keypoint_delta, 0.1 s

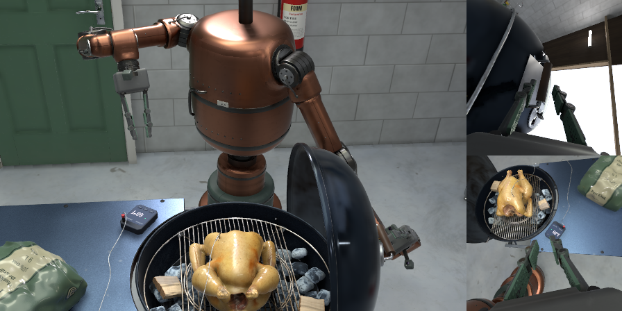R -258 853 1378, 19 87 -46, -93 0 -38, 30. L 480 1088 1179, -49 -60 -63, 73 -68 7, 43. Camera 1126, 1 56 83, 100 -2 0

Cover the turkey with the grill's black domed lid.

L493489490499501499498500501
